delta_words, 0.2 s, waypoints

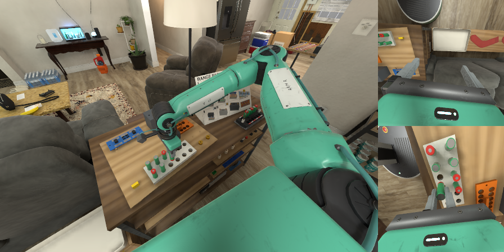R -76 478 315, 0 100 0, -59 0 81, 20. L -471 232 68, 0 100 0, -89 0 -46, 110. Base. Head -28 45. Camera 598, 0 71 71, 100 0 0

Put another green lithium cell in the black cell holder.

R right 36 up 19 away 27 tipaway 0 close 10 L right 0 tipaway 0 E501500
